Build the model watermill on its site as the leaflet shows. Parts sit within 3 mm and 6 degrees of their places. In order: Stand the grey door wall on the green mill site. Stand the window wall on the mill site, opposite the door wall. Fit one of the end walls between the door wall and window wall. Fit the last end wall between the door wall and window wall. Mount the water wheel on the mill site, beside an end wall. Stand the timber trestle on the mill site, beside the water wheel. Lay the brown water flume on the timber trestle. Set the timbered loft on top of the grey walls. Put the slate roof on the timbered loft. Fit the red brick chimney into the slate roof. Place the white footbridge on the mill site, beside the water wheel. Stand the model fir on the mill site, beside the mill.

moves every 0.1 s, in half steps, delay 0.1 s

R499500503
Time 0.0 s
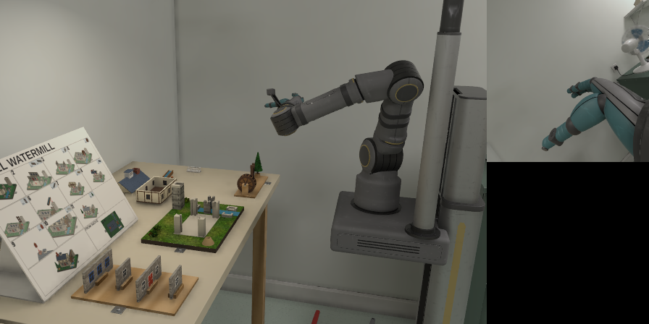C517 R530563616456509589587480545080t513490603i520589604m505590605e600539551

hold
Ri501500500
Rm501500500
Ri502500500m502500500
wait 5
B499503500
B498512500
B496525500
B493538500
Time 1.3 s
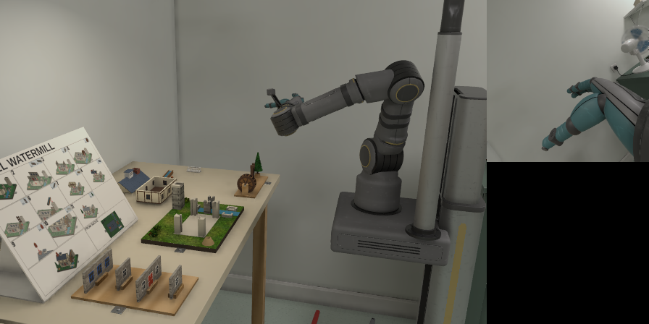C517 R530563614456509589587481545080t513490603i520589604m505590605e600539549

B491549500
B489557501
B489563501
B488567501
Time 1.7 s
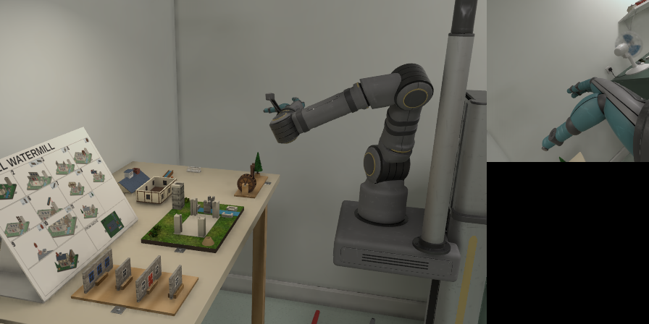C517 R528563592456509589587480545080t513490603i520589604m505590605e598539530

B488568500
B488566500
B489561500
B490553500
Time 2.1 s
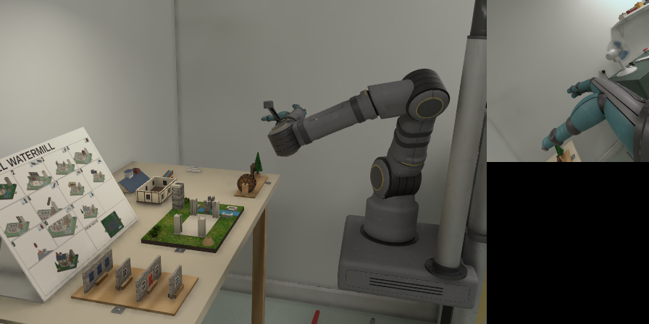C517 R525563561456508589587480545080t513490603i520589604m505590605e595539496

B492544500
B494533500
B497520501
hold
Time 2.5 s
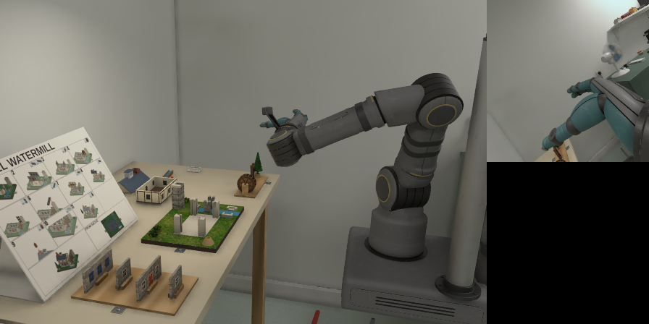C517 R524563547456508589587480545080t513490603i520589604m505590605e594539484

hold
hold
hold
hold
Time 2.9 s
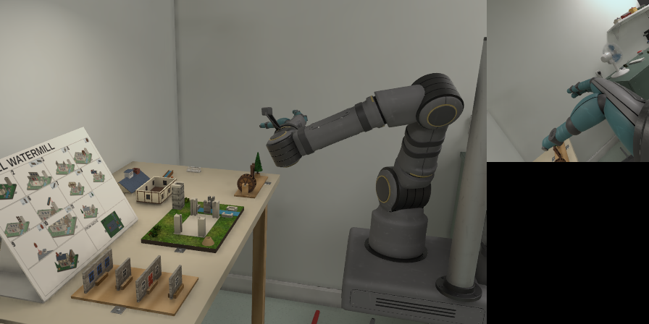C517 R524563547456509589587480545080t513490603i520589604m505590605e594539482

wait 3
R490498502500496500500
R472494502500486500500
R446488502503472501500e497492517
R416480499503456503500e496486526
